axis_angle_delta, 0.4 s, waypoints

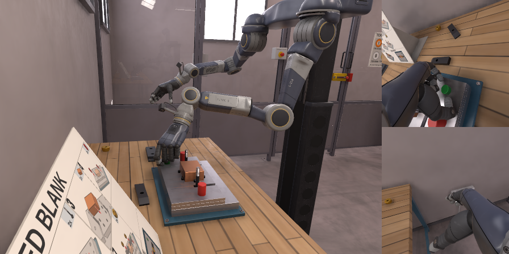R 520 -331 987, 35 51 -79, 82 -57 -1, 96, tips 15 -12 123, 21 106 124, 4 106 125, -13 107 122, -28 104 102. L 569 202 866, 0 0 -100, -70 -71 0, 24, tips 17 -21 106, 16 -76 107, 6 -44 71, -10 -41 62, -22 -40 57. Base. Camera 692 967 1212, -24 -93 -27, -97 24 3

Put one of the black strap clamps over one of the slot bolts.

right position: 0.0 0.0 0.0; thumb: 0.0 0.0 0.0; ring: 0.0 0.0 0.0
left position: -0.8 2.0 12.1; rotation: -0.70 -0.72 -0.01 24.6; gripper: 2.2; thumb: 0.0 0.0 0.0; index: 0.0 0.4 0.1; middle: 0.0 0.0 0.3; ring: 0.0 0.0 0.4; little: 0.1 0.0 0.2
base: 0.0 0.0 0.0
